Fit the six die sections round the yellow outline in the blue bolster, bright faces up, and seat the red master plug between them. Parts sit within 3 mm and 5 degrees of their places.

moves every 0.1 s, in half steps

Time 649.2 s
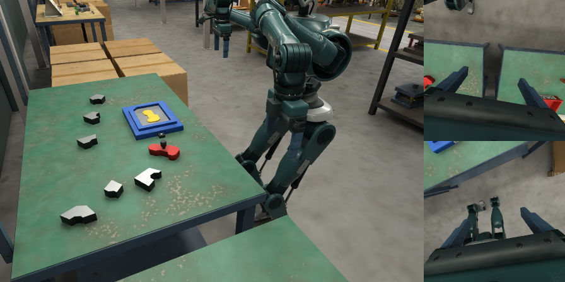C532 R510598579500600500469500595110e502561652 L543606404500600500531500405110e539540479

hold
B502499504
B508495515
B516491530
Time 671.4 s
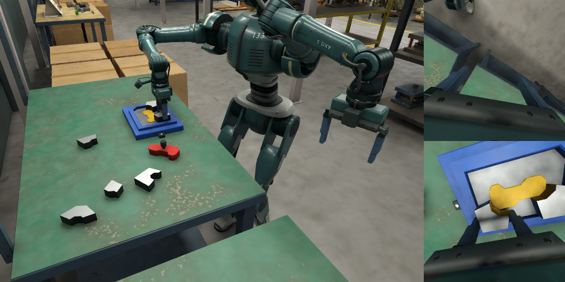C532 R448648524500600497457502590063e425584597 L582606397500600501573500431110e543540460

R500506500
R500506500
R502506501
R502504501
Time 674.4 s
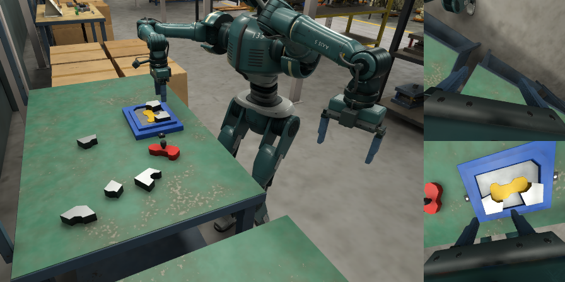C532 R448628525500600498458502591070e426577599 L579606396500600501571500430110e541540460

B498508469
B498509461
B497511454
B497512446
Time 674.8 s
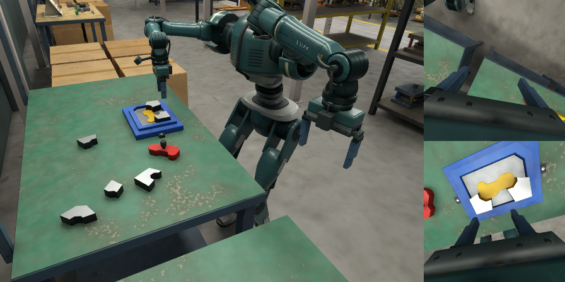C532 R448628535499600498468502595070e434577610 L564606392500600501563500423110e534540460

B497514440
B497515434
B497517429
B497518425
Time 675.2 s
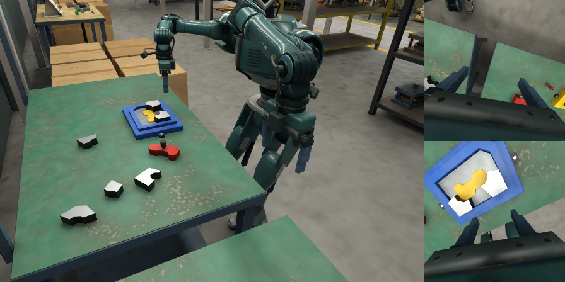C532 R450628552499600498487502599070e451577628 L537606389500600501547500412110e520540462

B497519422
B497519418
B497519416
B496519415
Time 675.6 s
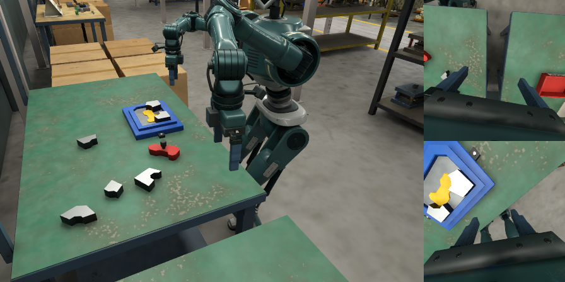C532 R457628571498600498511502599070e476577646 L503606393501600500525500403110e504540467

B496520415
B496520416
B497520418
B497519421
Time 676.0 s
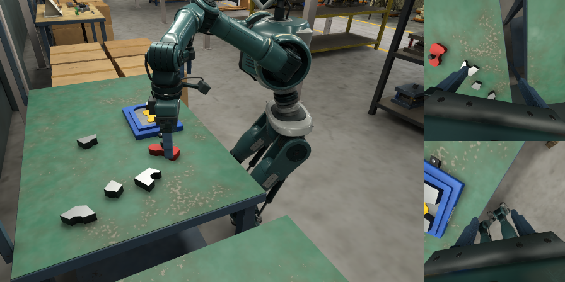C532 R470628589498600499535502594070e506577657 L470606405501600500500500400110e489540477

B497518424
B497516428
B497515432
B497514438
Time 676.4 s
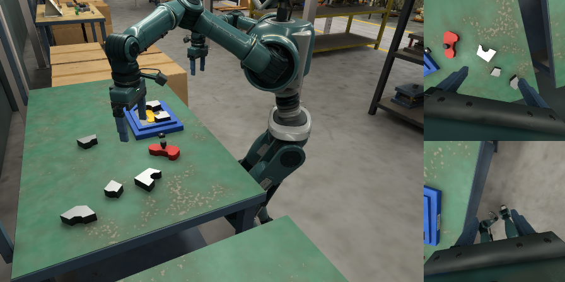C532 R484628602498600499555502584070e534577660 L444606422501600500479500402110e478540489

B497513444
B497512451
B498510458
B498508466
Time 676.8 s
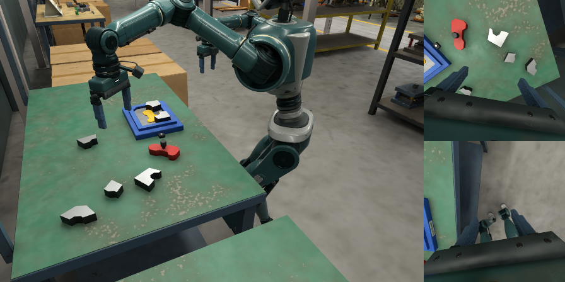C532 R495628609498600499567502575070e553577659 L429606437501600500464500407110e472540498

B499506474
B499504483
B500502491
hold
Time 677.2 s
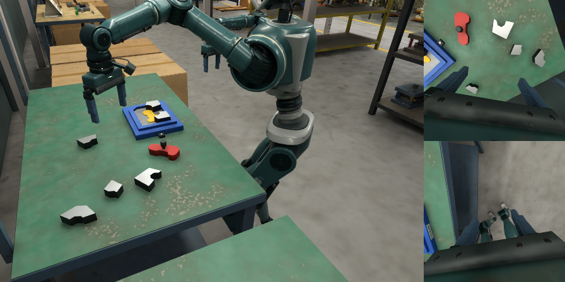C532 R499628611498600499571502571070e560577658 L423606443501600500459500409110e470540501

hold
hold
hold
E509499
E531499
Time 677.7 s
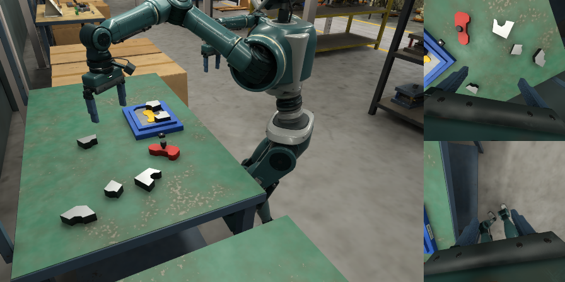C532 R499628611498600500571502571070e560577658 L423606443501600500459500409110e470540501

E564498
E597497
E624497
E640496
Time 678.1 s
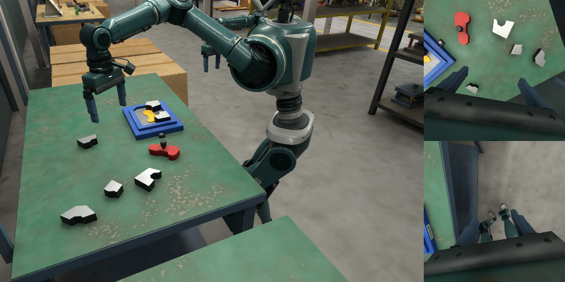C532 R499628611498600500571502571070e560577658 L423606443501600500459500409110e470540501

E644496
E634496
E611497
E577498
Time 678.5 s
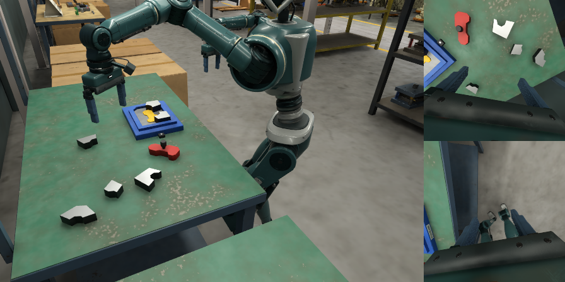C532 R499628611498600500571502571070e560577658 L423606443501600500459500409110e470540501

hold
hold
hold
hold
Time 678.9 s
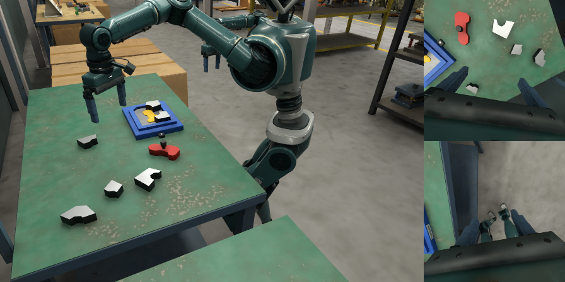C532 R499628611498600500571502571070e560577658 L423606443501600500459500409110e470540501

hold
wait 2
R510500510500508500500
R522500523500516500500
R538500541500526500500
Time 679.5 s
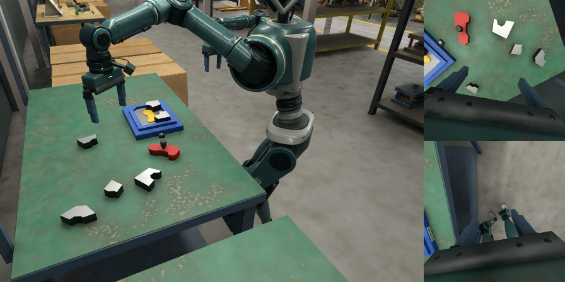C532 R501628614498600500574502567070e564577658 L423606443501600500459500409110e470540501

R551500556500538500500
R565500571500548498500
R573500579500554498500
R579500582500556498500
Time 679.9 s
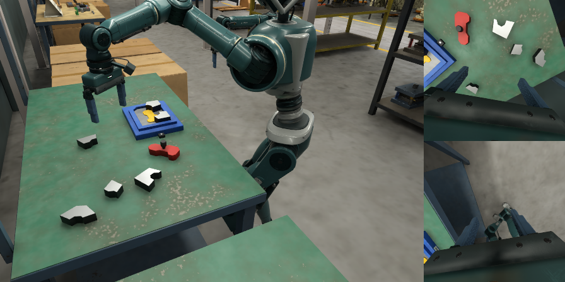C532 R512628626498600500590502544070e583578661 L423606443501600500459500409110e470540501

R579500582500556498500
R578498584500556498500
R575498581500556498500
R567500571500550498500
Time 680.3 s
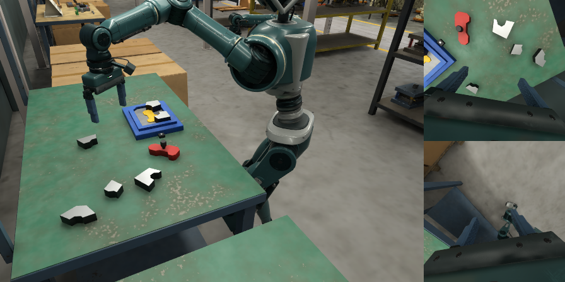C532 R530628646499600500600501498070e605578657 L423606443501600500459500409110e470540501

R556500561500540498500
R540500543500528498500
R525500528500520500500
R512502513
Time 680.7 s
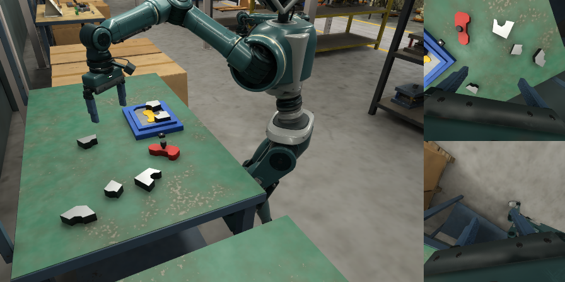C532 R539628656500600500597500475070e615578653 L423606443501600500459500409110e470540501

hold
hold
R500500500
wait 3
L501500496498502500500
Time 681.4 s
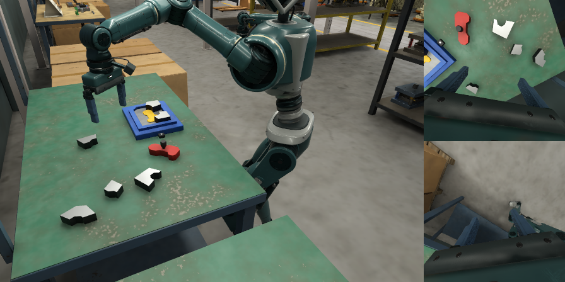C532 R540628656500600500597501474070e615578653 L423606443501600500459500409110e470540501

L501502488496504499500
L500504480494506499500e492512498
L502504472492508498500e488518497
L502504464488512497500e486522497
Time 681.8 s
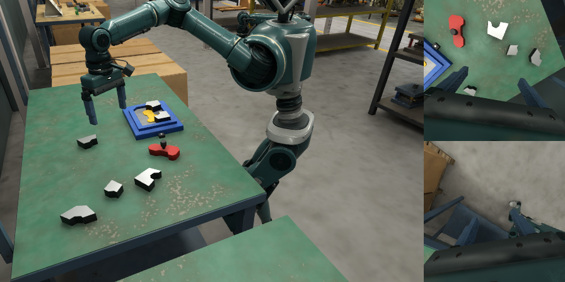C532 R539628656499600500597501474070e615578653 L424606440501600496455497411110e469542501

L503504456485514495500e485526495
L505502450483516494500e483530494
L506502442481520492500e481536494
L506500434478524489500e479542491
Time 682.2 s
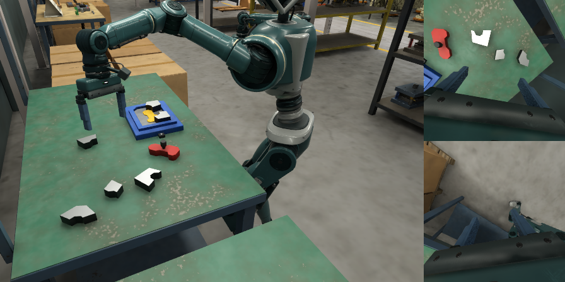C532 R539628656499600500597501474070e615578653 L425607429505599484444489418110e465548500

L507496428474528486500e479548491
L510490426471530484500e479552491
L510484422470532479500e478558487
L510480422469536473500e479560483
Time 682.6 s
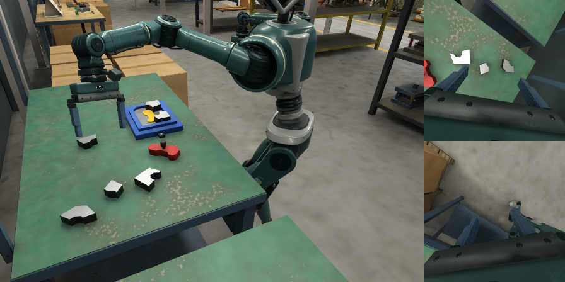C532 R540628656499600500597501474070e615578653 L427605413511592463426483435110e461559497

L508474422466540466500e481564482
L506466424465542462500e485570483
L503458427463542455500e487578477
L500452434462544447500e490578478
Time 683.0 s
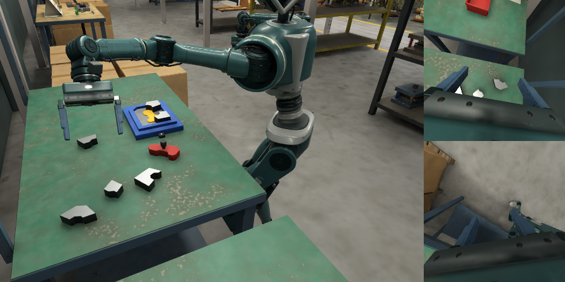C532 R539628656499600500597501474070e615578653 L428599399518578441409491460110e458573493

L494446443462544439500e494578472
L483440453462544430500e499582467
R500502500 L475444466461542422500e505586466
L466446478461540414500e512590464
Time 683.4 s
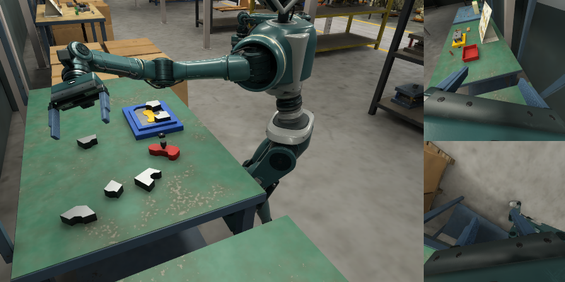C532 R539628656499600500597501474070e615578653 L425586387526543413408537491110e457590486

L455448492460538408500e517586461
L445456509460532399500e523584458
L433462527454524392500e528582453
L426460548443514394500e534576448
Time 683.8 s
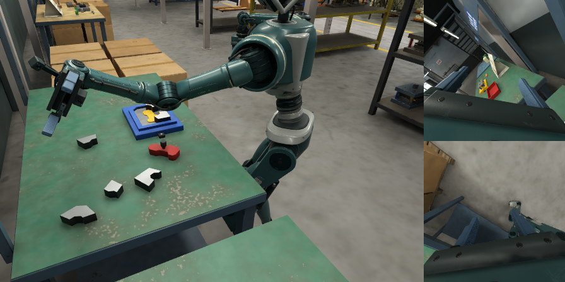C532 R539628656500600500597501474070e615578653 L413576388518497402455589489110e462608477

L424444576427504411500e532560447
L428426607411500438500
L430418636398504462500
L438426655389510476500
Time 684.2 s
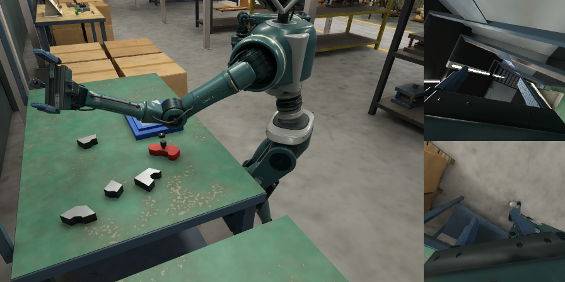C532 R539628656500600500597501474070e615578653 L399564406503443418499582443110e468617467

L453446654383512481500e516500434
L466472640381512483500e519490422
L476502622381512481500e521480410
L480542604381514475500e526472405
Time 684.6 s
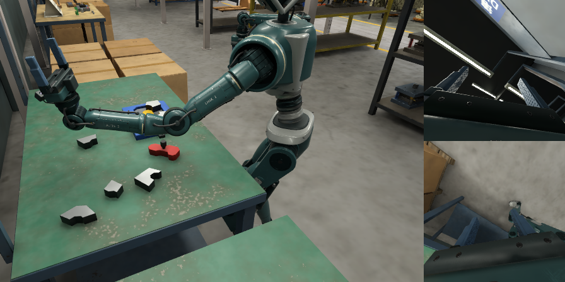C532 R539628656500600500597500474070e615578653 L389556440484401499500501400110e472616451

L480584582383516465500e530464408
L483626552387516455500e533456413
L491658514391514446500e534450419
L506678473395508437500e537450422
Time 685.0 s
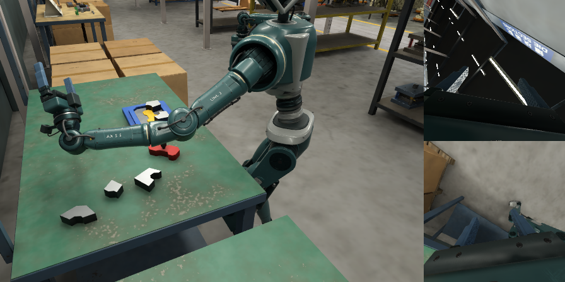C532 R539628656500600500597500474070e615578653 L385582451461442572477431431110e478608433

L522682433398502433500e540444429
L538674408400498440500
L546648401402498459500
L539610422409508485500
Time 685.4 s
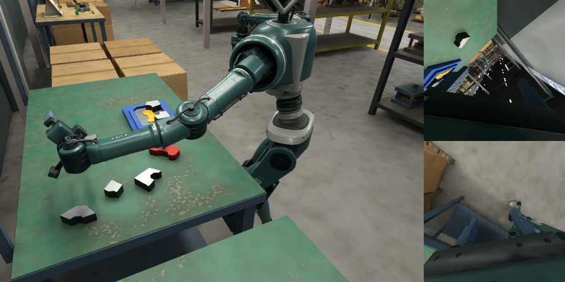C532 R539628656499600500597501474070e615578653 L393618434452522585444418489110e486596421

L525576448416520509500
L513554466424530523500e499468494
L511542470429538526500e494470499
L512534462433540525500e497474497
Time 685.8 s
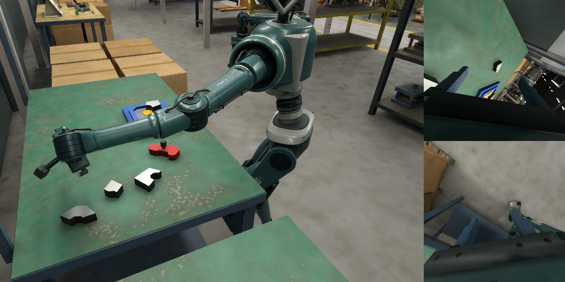C532 R539628656500600500597501474070e615578653 L397631425462562569457423547110e485590419

L513532458438540522500e497478495
L514526452443540517500e500480498
L513520448446540513500e500482500
L514516446450538512500e503484497
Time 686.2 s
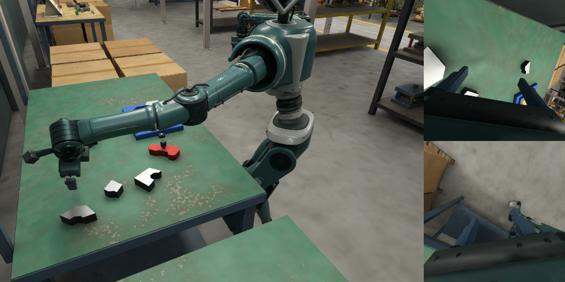C532 R539628656500600500597500474070e615578653 L400637415471583547486448584110e485586419

L516514446455536509500e503484495
L515510448458534505500
L515508450463532502500
L514506454467530501500
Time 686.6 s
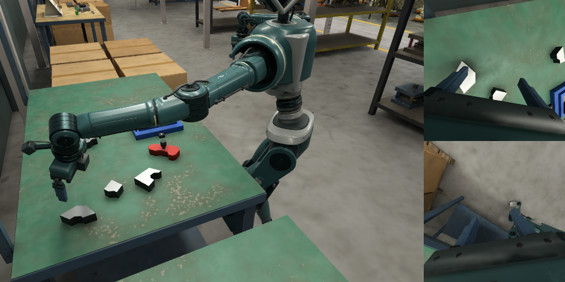C532 R539628656499600500597501474070e615578653 L404639404477594527512476596110e486583418

L513504458469528500500
L512502462474526498500
L511500466478522499500e505490495
L510500471482518498500e505488495
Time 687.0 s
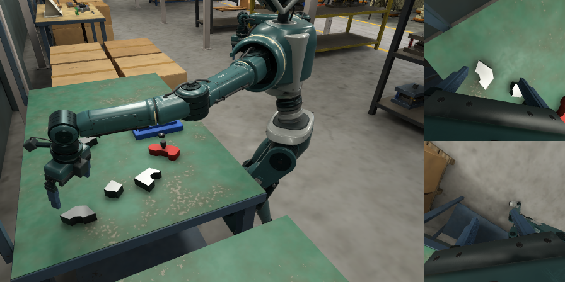C532 R539628656500600500597501474070e615578653 L406640396481597514529493595110e486582418

L509500475484514499500e505492495
L506500481488510499500e503498497
L505498487492508498500e500496498
hold
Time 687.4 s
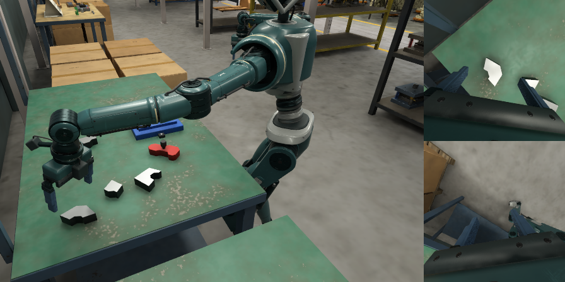C532 R539628656499600500597501474070e615578653 L408640391483598505539503592110e487581417

L500500498
hold
hold
hold
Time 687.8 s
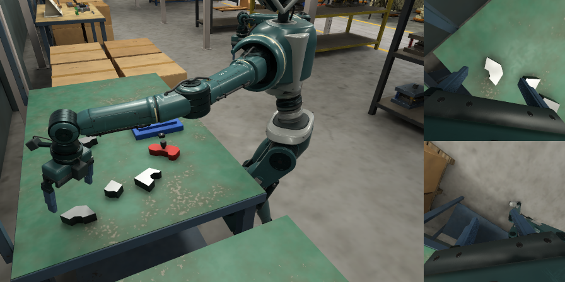C532 R539628656500600500597501474070e615578653 L408639391483598504539503592110e487580417

L500510500498500500465
L500520500
L498534500
L498542500
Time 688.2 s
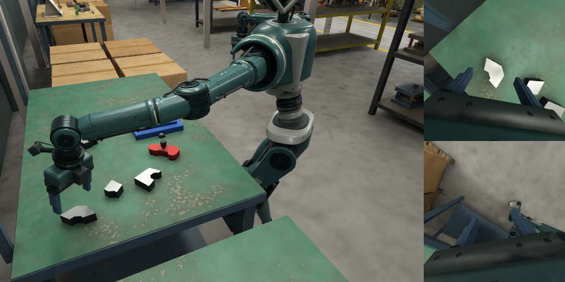C532 R539628656500600500597501474070e615578653 L408645391483599504539503592085e486582418

L500548500
L500550502
L498544502
L498536500
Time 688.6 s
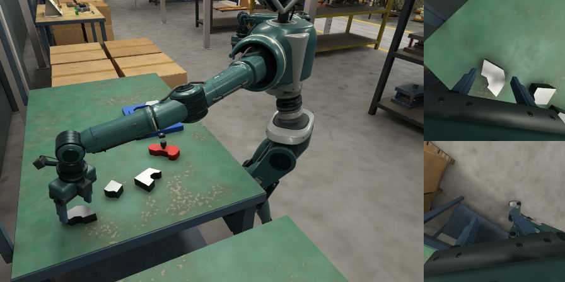C532 R539628656500600500597501474070e615578653 L408654391483599504539503592075e484585420

L500524500
L500514500500500500460
L500504500500500500460
L500500500500500500460
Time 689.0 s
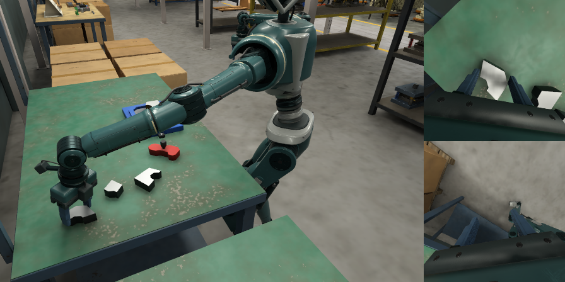C532 R539628656500600500597501474070e615578653 L408657391483599504539503592060e483586421

L500500500500500500460
L500500500500500500490
L500500500500500500490
L500498500500500500490
L500492500
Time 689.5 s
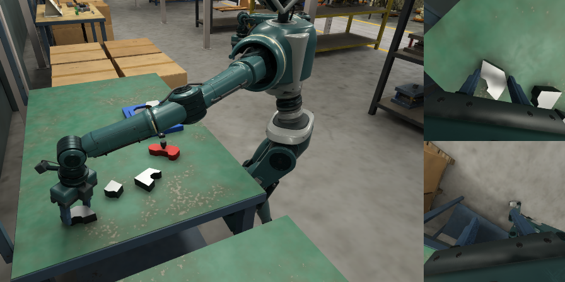C532 R539628656500600500597500474070e615578653 L408657391483599504540503592059e483586421

L500480498
L502458498
L502436502
L503422517500498502500
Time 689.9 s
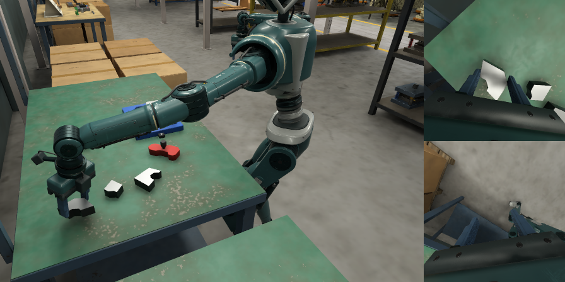C532 R539628656500600500597500474070e615578653 L408648391483599503539503592059e485584419

L503424535500492502500
L505446562502486500500
L506468587502482500500
L507484612500478500500
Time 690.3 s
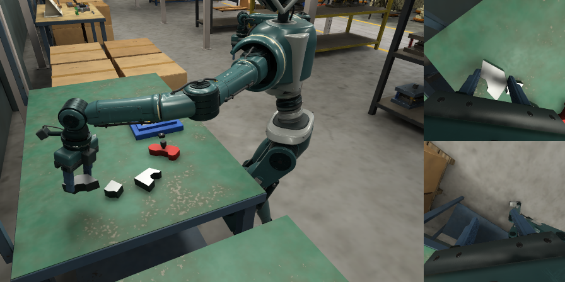C532 R539628656500600500597500474070e615578653 L409639406483598501529504596059e492580413

L508492624500474500500
L510496633502472500500
L510496633502470500500
L509496631502472500500
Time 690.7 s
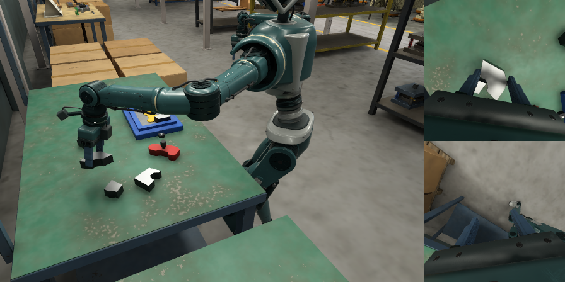C532 R539628656500600500597500474070e615578653 L411639433482598497508504600059e493579413

L509496631502472500500
L511496631502472500500e457502530
Re498504502 L510496633502470500500e450500541
L511494631502470500500
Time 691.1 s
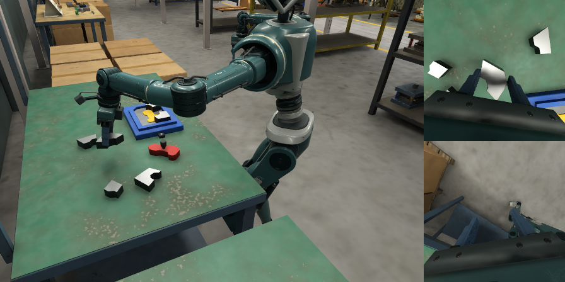C532 R539628656500600500597500474070e615578653 L412639461483598494487504599059e484580419

L511496629500472500500
L511496631502472500500
L511496631502472500500
L511496631502472500500
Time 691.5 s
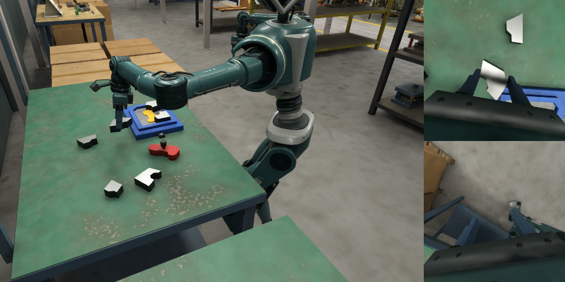C532 R539628656500600500597500474070e615578653 L414639489484598491468504595059e471582433

L511496631502472500500e443504596
L511496629502472498500e450500600
L511494629502472500500e457502607
L511496631500472500500e465504615
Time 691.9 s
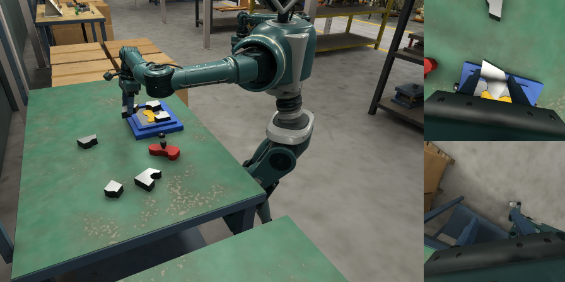C532 R539628656500600500597500474070e615578653 L416639516487598488449503586059e460583454

L511496629500472500500e472498623
L510496615502476500500
L511494594502480500500
L506496567502486500500
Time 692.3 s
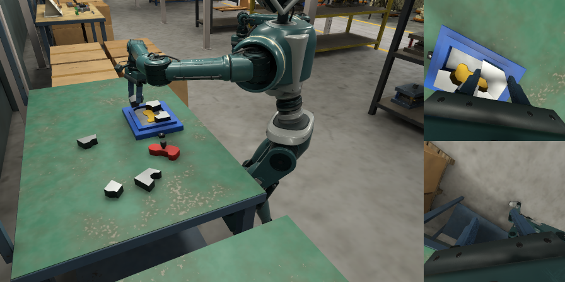C532 R539628657500600500597500474070e615579653 L418639539489598486435504576059e456583477

L503502542500490500500
L502508519
L501510506
L500506500
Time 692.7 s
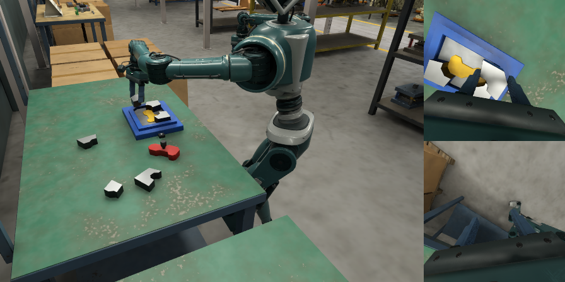C532 R539628656500600500597500474070e615579653 L418642543490598486432504574059e457584483

L500502500
hold
hold
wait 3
L502496498500498500500
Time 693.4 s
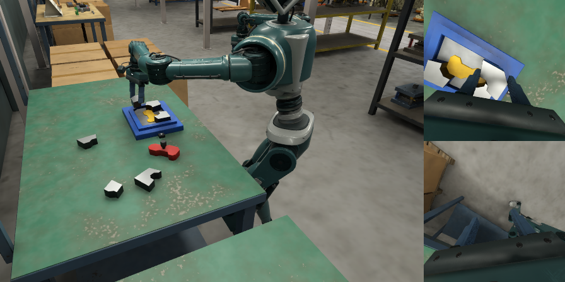C532 R539628656500600500597500474070e615579653 L418642543490598486432504574059e457585483

L507498495500496500500
L509500494500496500500
L507502495
L502504498
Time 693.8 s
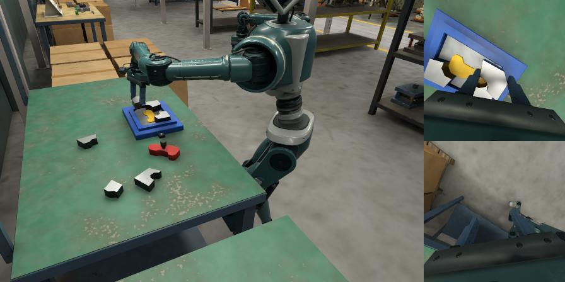C532 R539628656500600500597500474070e615579653 L419643542490598485431504572059e457585482

L502506500
L502508500
L502506500
L500506502
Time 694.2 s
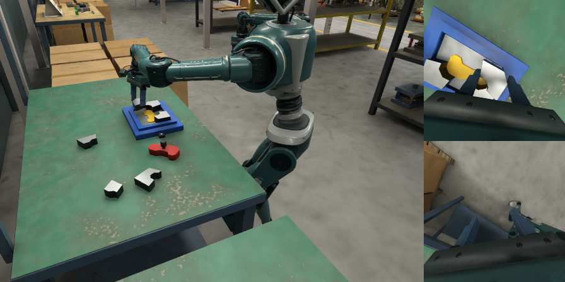C532 R539628656500600500597500474070e615579653 L419645542490598485431504572059e457586482

L500506502
L502506500
L502506500
L500506500
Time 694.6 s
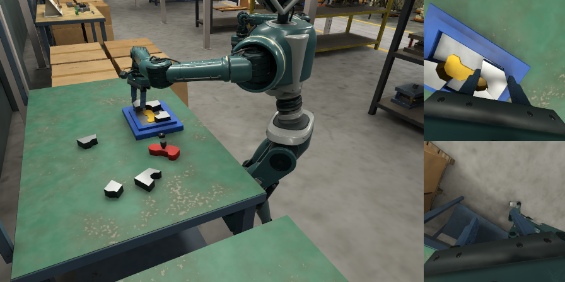C532 R539628656500600500597500474070e615579653 L419647542490598486431504572059e457587482

L500508500
L502508500
L502506500
L500506500
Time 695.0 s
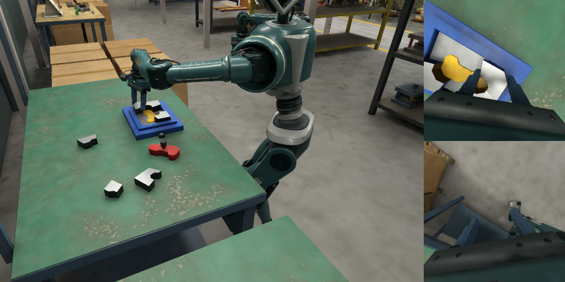C532 R539628656500600500597500474070e615579653 L419650542490598485431504572059e457588483

L500506500
L500506500
L500504500
hold
hold
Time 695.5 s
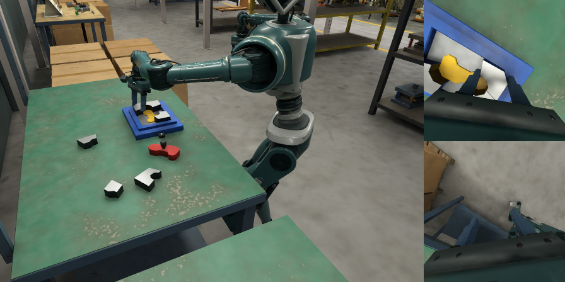C532 R539628656500600500597500474070e615579653 L419652542490598485431504572059e457589483

L500496500
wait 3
L500500500500500500510
L500500500500500500507
hold
